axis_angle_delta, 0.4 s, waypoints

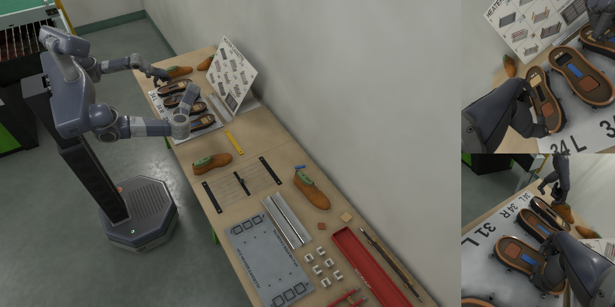R 510 54 906, 0 -1 -100, -1 100 -1, 10, tips 18 29 107, 17 65 108, 6 43 73, -10 40 65, -21 40 58. L 454 293 922, 1 0 -100, -100 0 -1, 24, tips 17 -19 107, 16 -74 107, 6 -43 74, -10 -40 66, -21 -40 60. Base. Camera 164 -1225 2129, 27 55 -79, 89 -46 -2

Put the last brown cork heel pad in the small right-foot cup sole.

right position: -0.1 -0.2 1.6; rotation: -0.88 0.39 -0.28 0.6; thumb: 0.0 0.0 0.0; index: 0.0 -0.1 0.0; middle: 0.0 0.0 0.0; ring: 0.0 0.0 0.1; little: 0.1 0.0 0.1
left position: 0.0 -0.1 0.0; rotation: 0.05 0.84 -0.54 0.9; gripper: 2.4; thumb: 0.0 0.0 0.0; index: 0.0 0.1 0.0; middle: 0.0 0.0 0.0; ring: 0.0 0.0 0.0; little: 0.0 0.0 0.0
base: 0.0 -0.1 0.0
